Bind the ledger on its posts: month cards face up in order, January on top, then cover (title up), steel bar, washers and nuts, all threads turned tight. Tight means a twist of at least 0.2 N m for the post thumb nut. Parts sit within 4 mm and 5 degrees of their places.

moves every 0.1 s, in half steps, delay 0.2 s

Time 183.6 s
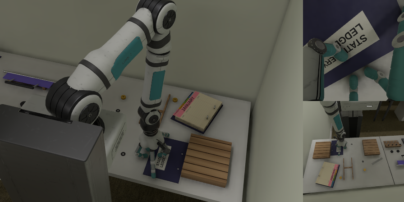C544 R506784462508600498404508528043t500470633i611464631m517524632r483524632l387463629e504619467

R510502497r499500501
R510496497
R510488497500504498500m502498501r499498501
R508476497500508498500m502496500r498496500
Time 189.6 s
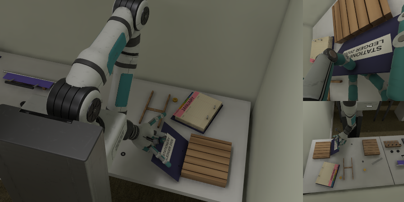C544 R514759463574564523433572515002t500493632i608465634m507507633r493507633l392465633e483625483

R515462556497502496500i494502505l506502504
R523470569497504492500i494502504l506502504
R530486580494508487500i497501502l506502504
R537500585493510481500l507502504
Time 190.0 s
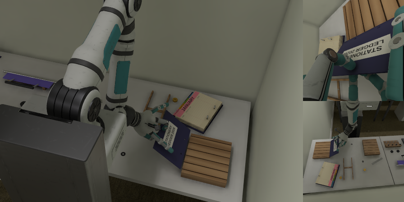C544 R517751475576562521435574515002t500493632i601467639m506508633r494508633l400467639e477612480

R540506589491510479500i497501502m488483482l507502504
R542508589491512479500i496501502r512483482l507502504
R544508586493512481500
R542508587493510481500i497501501l504501502
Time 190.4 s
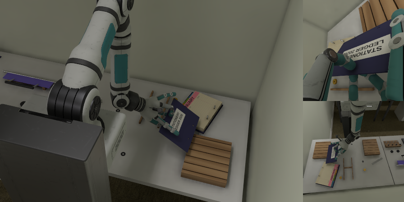C544 R526752495585551510448584515002t500493632i598468641m506508633r494508633l407470643e472618484

R542508589491510479500i496501502
R542508589491512479500i496502502
R544508588493512479500i495502502
R544508586493510479500
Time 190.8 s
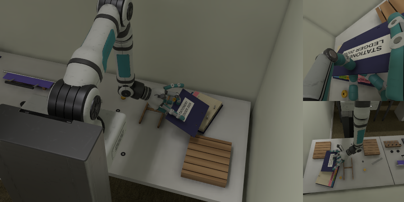C544 R536754514592538499462592513002t500493632i593470643m506507633r494507633l411471645e471632489

R541510583491508481500
R540512575493508483500
R539522547496506486500
R534534513499502492500
